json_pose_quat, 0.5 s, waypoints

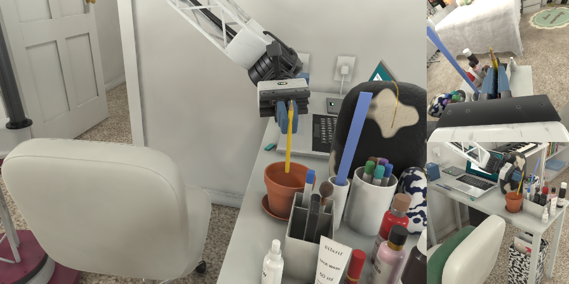R 865 651 228, 84 -47 -28, -51 -85 -10, 6. Camera 1277 254 468, -77 44 -45, 49 87 1
{"arm": {"position": [0.865, 0.651, 0.228], "rotation": [0.119, 0.763, -0.242, 0.587], "gripper": 0.006}}

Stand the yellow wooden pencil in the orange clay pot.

{"arm": {"position": [0.863, 0.654, 0.184], "rotation": [0.121, 0.757, -0.237, 0.597], "gripper": 0.000}}
